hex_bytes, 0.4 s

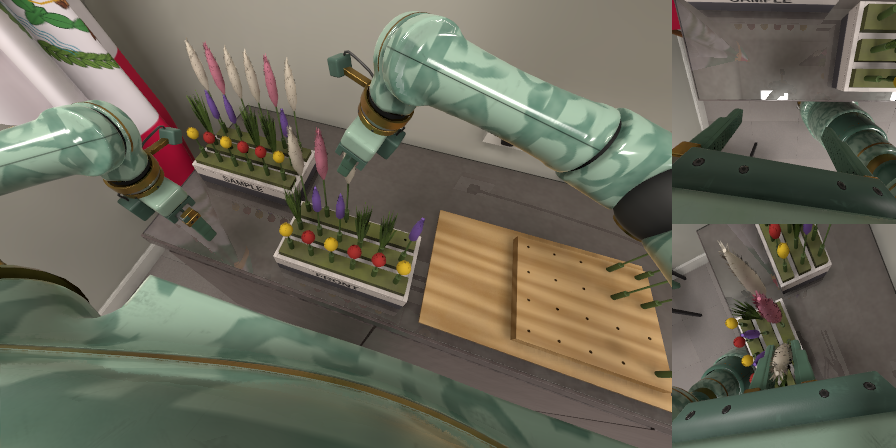R 23 352 328, -30 94 18, 50 -1 87, 21. L -284 435 263, 3 100 6, 85 0 -53, 110. Base. Camera 637, 0 86 50, 100 0 0

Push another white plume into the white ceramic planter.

7D97FE86B800800800D94800800800800800800000800800800
